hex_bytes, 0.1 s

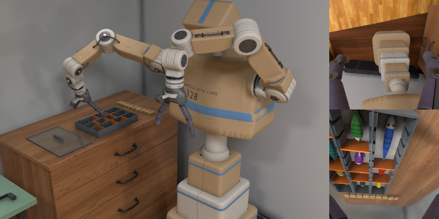R -386 786 1869, 19 93 30, -83 -1 56, 126, tips 0 -101 126, 0 102 129. L 31 562 1216, 0 100 0, -77 0 64, 126, tips 0 75 146, 0 -74 147. Base. Camera 856, 0 38 93, 100 0 0

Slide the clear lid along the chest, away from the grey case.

8957A87B275585668E000800800800800800800800800800800800800000800800800800800800800800800
